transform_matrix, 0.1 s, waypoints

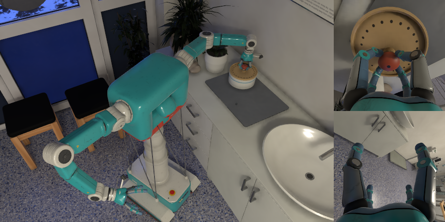R 284 -421 126, 73 57 -38, 65 -75 12, 126, tips 0 -73 123, 72 0 123, 0 72 123, -72 0 123. L 201 763 144, -4 1 -100, 91 -42 -4, 39, tips 0 25 122, 26 0 122, 0 -27 122, -26 0 122. Base. Camera 827 -832 1442, -45 52 -73, 78 62 -3
right matrix: 0.214 0.654 0.726 0.284 0.340 -0.746 0.572 -0.421 0.916 0.124 -0.382 0.126; gripper: 0.126; thumb: 0.000 -0.073 0.123; index: 0.072 0.000 0.123; middle: 0.000 0.072 0.123; ring: -0.072 0.000 0.123
left matrix: 0.416 0.909 -0.039 0.201 0.909 -0.416 0.008 0.763 -0.009 -0.039 -0.999 0.144; gripper: 0.039; thumb: 0.000 0.025 0.122; index: 0.026 0.000 0.122; middle: 0.000 -0.027 0.122; ring: -0.026 0.000 0.122
base: 0.000 0.000 0.000

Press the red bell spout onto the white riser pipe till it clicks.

right matrix: 0.214 0.652 0.728 0.284 0.340 -0.748 0.570 -0.420 0.916 0.125 -0.381 0.125
left matrix: 0.416 0.909 -0.038 0.201 0.909 -0.416 0.009 0.763 -0.007 -0.038 -0.999 0.144; gripper: 0.025; thumb: 0.000 0.023 0.122; index: 0.025 0.000 0.122; middle: 0.000 -0.026 0.122; ring: -0.025 0.000 0.122
base: 0.000 0.000 0.001
